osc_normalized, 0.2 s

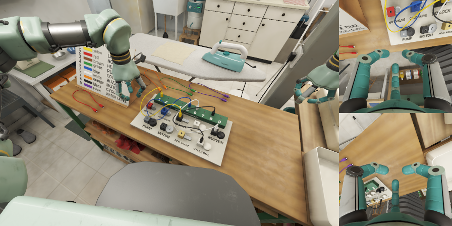R 549 -474 1008, 0 0 -100, -99 -15 0, 33, tips 0 -25 132, 21 12 132, -21 12 133. L 494 208 1020, 0 0 -100, 0 -100 0, 34, tips 0 25 147, 21 -12 147, -21 -13 147. Base. Camera 103 8 1408, 62 7 -78, 12 -99 0

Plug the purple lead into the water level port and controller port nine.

[0.000, 0.000, 0.000, 0.000, 0.000, 0.000, 0.53, 0.000, 0.000, 0.000, 0.000, 0.000, 0.000, 0.000, 0.000, 0.000, 0.000, 0.000, 0.000, 0.000, 0.000, 0.000, 0.53, 0.000, 0.000, 0.000, 0.000, 0.000, 0.000, 0.000, 0.000, 0.000, 0.012, 0.036, 0.183]
